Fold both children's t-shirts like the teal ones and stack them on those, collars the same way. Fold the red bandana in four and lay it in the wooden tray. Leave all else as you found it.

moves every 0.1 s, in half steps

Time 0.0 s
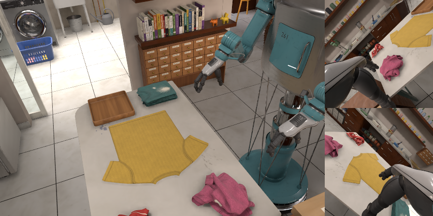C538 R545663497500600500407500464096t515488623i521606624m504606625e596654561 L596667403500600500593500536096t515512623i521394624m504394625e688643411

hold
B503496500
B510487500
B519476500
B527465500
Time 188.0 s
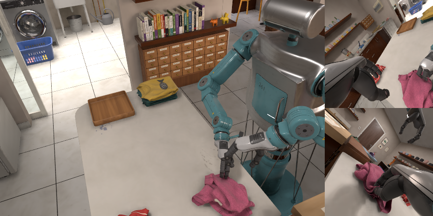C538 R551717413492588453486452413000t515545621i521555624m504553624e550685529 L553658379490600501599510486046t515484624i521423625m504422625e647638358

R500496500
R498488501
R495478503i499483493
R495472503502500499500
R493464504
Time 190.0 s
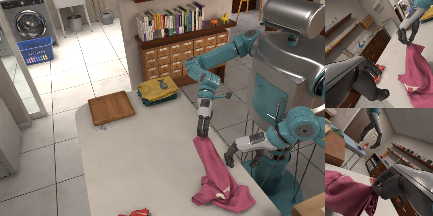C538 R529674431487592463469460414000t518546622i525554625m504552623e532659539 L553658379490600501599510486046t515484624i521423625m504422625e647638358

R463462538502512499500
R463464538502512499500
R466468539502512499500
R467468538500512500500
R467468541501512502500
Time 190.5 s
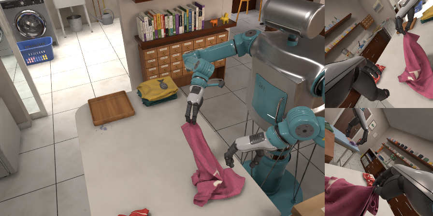C538 R520664441483592465460461417000t518546622i525554625m504552623e530654547 L553658379490600501599510486046t515484624i521423625m504422625e647638358

R468472542501512502500
R468474542500512500500
R469476540500510500500
R474478536500510500500e499482532
R477482534500510500500
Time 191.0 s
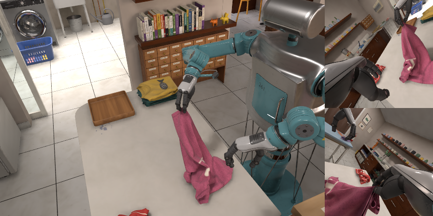C538 R512658452479592467452461422000t518546622i525554625m504552623e529650555 L553658379490600501599510486046t515484624i521423625m504422625e647638358

R481486529500508500500
R483488525500506500500
R486492519500506500500
R488494515
R492494510500504500500
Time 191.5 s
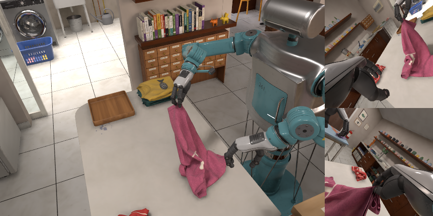C538 R508656457478592468448461424000t518546622i525554625m504552623e530648559 L553658379490600501599510486046t515484624i521423625m504422625e647638358

hold
hold
hold
hold
hold
L500498500
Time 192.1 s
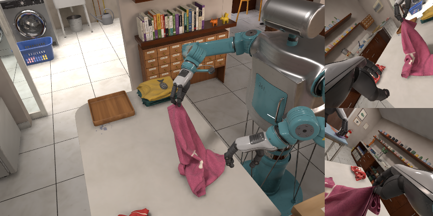C538 R507655458478592468447461425000t518546622i525554625m504552623e530648560 L553658379490600501599510486046t515484624i521423625m504422625e647638358

R501492502e503498498 L500492500e501494502
R501482502e507494496 L500482500e499488503
R503470501e508484495 L503472501e499482503
R502464499e510476493 L503464501e499476506
R500456500e513468494 L500454500e499468506
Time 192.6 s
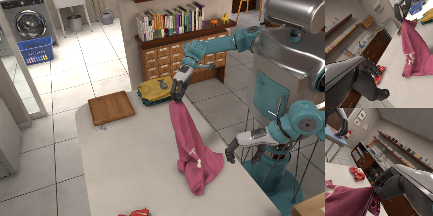C538 R508650458478592468447461425000t518546622i525554625m504552623e531645558 L554652379490600501599510486046t515484624i521423625m504422625e647634359

R501448502e513462494 L500448500e496464505
R501444502e510458493 L500446500e494464506
R500450500e510460493 L500450500e496464505
R499456498e509462496 L500456500500500500500e499464506
R500458500e509464496 L500458500e499464506
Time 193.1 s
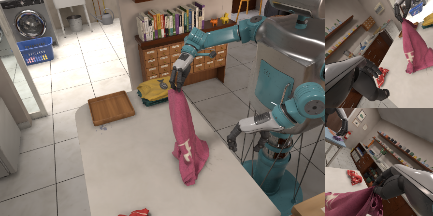C538 R508636458478592468447461425000t517546622i525554625m504552623e534634557 L554639379490599502599510486046t515484624i521423625m504422625e646624360

R500458500e511464498 L500460500e501464504
R500458500e511462498 L500458500e501464504
R500456500e509460499 L500456500e499462506
R500458500e509460499 L500458500e499462506
R500458500e508460497 L500458500e499462506
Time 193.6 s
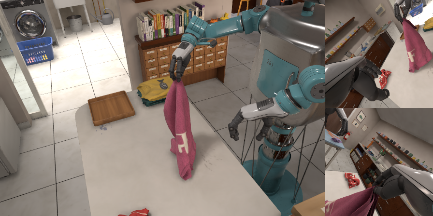C538 R508625458478592468447461425000t517546622i525554625m504552623e537624556 L554627379490599501599510486046t515484624i521423625m504422625e645614362

R500458500e508462497 L500458500e499462506
R500460500e508464497 L500460500e501464504
R500458500e508462497 L500460500e499464506
R500456500e508460497 L500458500e498462504
R500456500e508460497 L500456500e498460504
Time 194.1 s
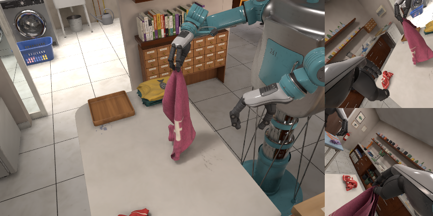C538 R508614458478592468447461425000t517546622i525554625m504552623e539614555 L554616379490599501599510486046t515484624i521423625m504422625e645604363

R500460500e508462497 L498458501e498460504
R499456498e507460496 L498456501e498460504
R499458498e507462496 L499460498e498462504
R500458500e505462497 L499458498e498464504
R500462500e506466498 L500462500e498466504
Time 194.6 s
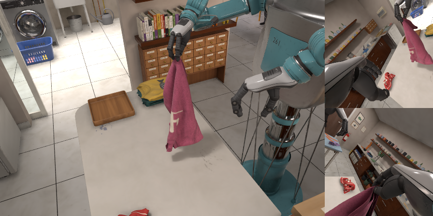C538 R508603458478592468447461425000t517546622i525554625m504552623e540604554 L554605379490599502599510486046t515484624i521423625m504422625e644594364

R500462500e505466497 L500462500e498466504
R500462500e507468496 L500464500e498466504
R500466500e508468497 L500466500e499466503
R500474500e508472497 L500472500e501470504
R500482500e506486498 L500482500
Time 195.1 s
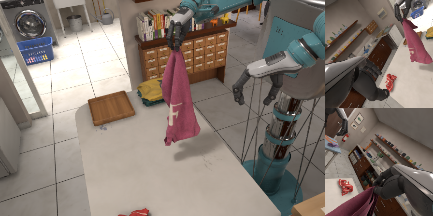C538 R508594458478592468447461425000t517546622i525554625m504552623e542595554 L553596379490599501599510486046t515484624i521423625m504422625e644586365

Re504498495
hold
hold
hold
hold
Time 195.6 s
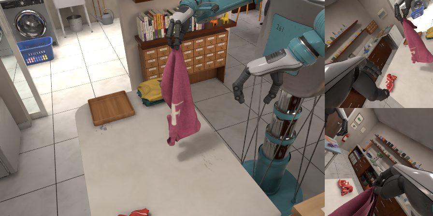C538 R508593458478592468447461425000t517546622i525554625m504552623e543595553 L553596379490599501599510486046t515484624i521423625m504422625e644585365

L500498500
hold
hold
hold
hold
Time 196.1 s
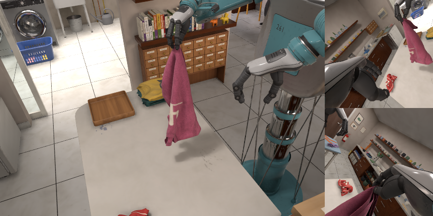C538 R508593458478592468447461425000t517546622i525554625m504552623e543595553 L553595379490599501599510486046t515484624i521423625m504422625e644585365

hold
hold
hold
hold
hold
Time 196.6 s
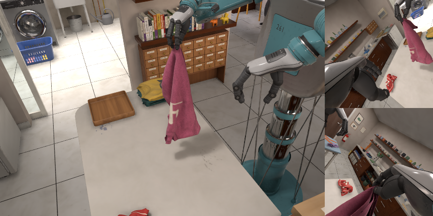C538 R508593458478592468447461425000t517546622i525554625m504552623e543595553 L553595379490599501599510486046t515484624i521423625m504422625e644585365

hold
hold
hold
hold
hold
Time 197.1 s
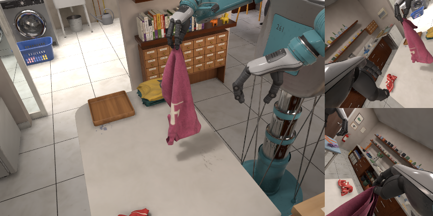C538 R508593458478592468447461425000t517546622i525554625m504552623e543595553 L553595379490599501599510486046t515484624i521423625m504422625e644585365

hold
hold
hold
hold
hold
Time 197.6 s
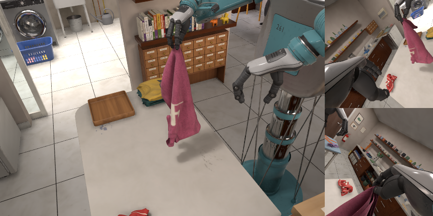C538 R508593458478592468447461425000t517546622i525554625m504552623e543595553 L553595379490599501599510486046t515484624i521423625m504422625e644584365

hold
hold
hold
hold
hold
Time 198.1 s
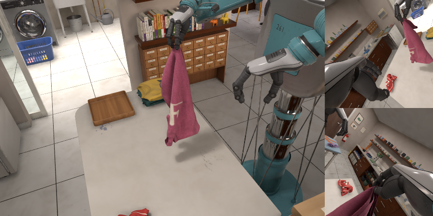C538 R508593458478592468447461425000t517546622i525554625m504552623e543595553 L553595379490599501599510486046t515484624i521423625m504422625e644584365

hold
hold
hold
hold
hold
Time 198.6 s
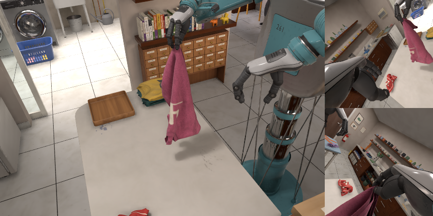C538 R508593458478592468447461425000t517546622i525554625m504552623e543595553 L553595379490599501599510486046t515484624i521423625m504422625e644584365

hold
hold
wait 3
R503500501502496499500
R506500501503492501500
R508498505504490502500
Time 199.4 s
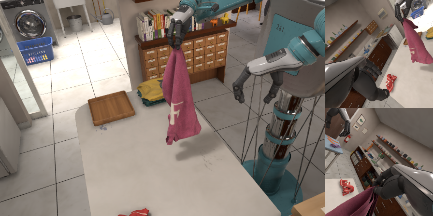C538 R508593458478592468450462422000t517546622i525554625m504552623e543595553 L553595379490599501599510486046t515484624i521423625m504422625e644584365

R513498506504488502500
R516498506504484502500
R519500507504480502500
R520500509507476503500
R523500509508474505500
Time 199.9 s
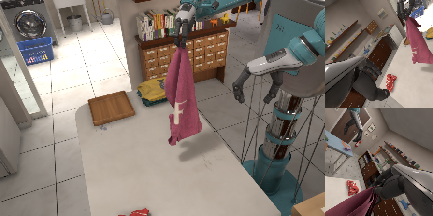C538 R513593460481593469466464413000t517546622i525554625m504552623e542594556 L553595379490599501599510486046t515484624i521423625m504422625e644584365

R523498509508474505500
R523498509505476504500
R523498509505476504500
R524500508506474506500
R524500508506474506500
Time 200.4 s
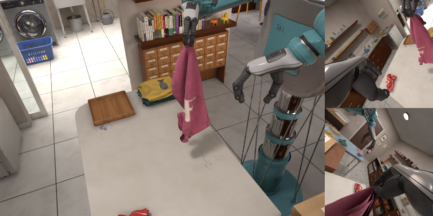C538 R519593462483594470488468406000t517546622i525553624m504552623e542592559 L553595379490599501599510486046t515484624i521423625m504422625e644584365

R523500509506474506500
R523498509504476507500
R522498507504476507500
R523500509504474507500
R523500509504474507500
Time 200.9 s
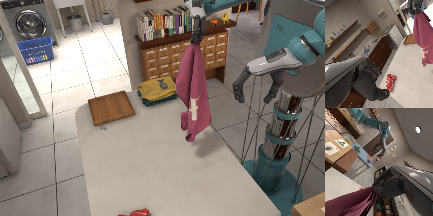C538 R525593465484594470512472405000t517546622i525553624m504552623e542592560 L553595379490599501599510486046t515484624i521423625m504422625e644584365

R522500507504476507500
R520498506503478505500
R519500507502480506500
R515500505501484504500
R510500505501488502500
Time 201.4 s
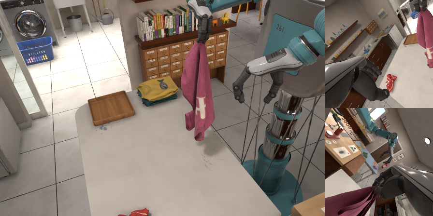C538 R530593466485594469530475408000t517546622i525553624m504552623e542592560 L553595379490599501599510486046t515484624i521423625m504422625e644584365

R507498503501492502500
R504500502501496502500
R503500501
hold
hold
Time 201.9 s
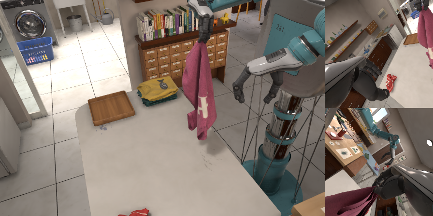C538 R531593467485594469533475409000t517546622i525553624m504552623e542591560 L553595379490599501599510486046t515484624i521423625m504422625e644584365

hold
hold
R500502500 L500502500e492510503
R500512500e499518496 L500514500e492524503
R499528498e500538493 L500530500e492540503
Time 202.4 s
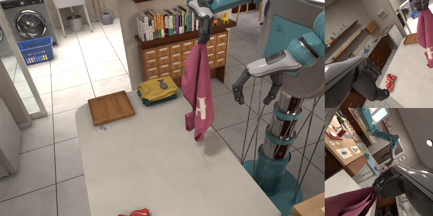C538 R531594467485594469533475409000t517546622i525553624m504552623e542593560 L553597379490599501599510486046t515484624i521423625m504422625e643587365

R499546498e500552493 L499544498e494552502
R499556498e501560497 L499554498e497558502
R500552500e501556497 L500554500e496556501
R500542500e498548497 L499544503e496548501
R500538500e498546497 L500538500e494544499
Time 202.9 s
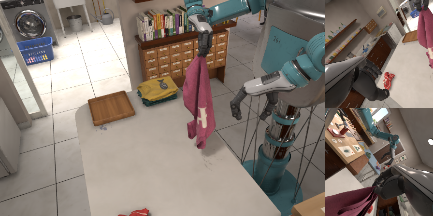C538 R531607467485594469533475409000t517546622i525553624m504552623e542607559 L553610379490599501599510486046t515484624i521423625m504422625e642601366

R500538500e495544496 L500538500e494544499
R500540500e495546496 L500540500e493548500
R500534500e494544494 L500534500e490546499
R501520502e494532494 L500520500e490534499
Le493516500
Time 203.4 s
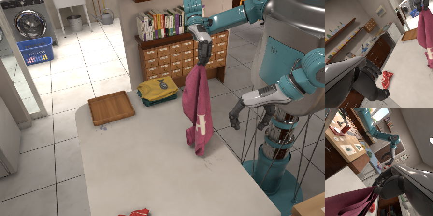C538 R531615467485594469533475409000t517546622i525553624m504552623e541618558 L553618379490599501599510486046t515484624i521423625m504422625e640612366

L503498501
hold
hold
hold
hold
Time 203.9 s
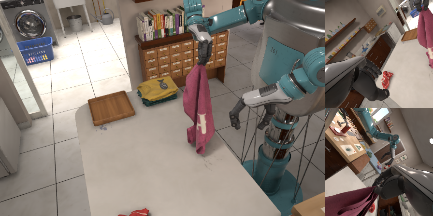C538 R531615467485594469533475409000t517546622i525553624m504552623e541618558 L553618379490599501599510486046t515484624i521423625m504422625e640613366

hold
hold
hold
hold
R497504499 L499504503500502500500
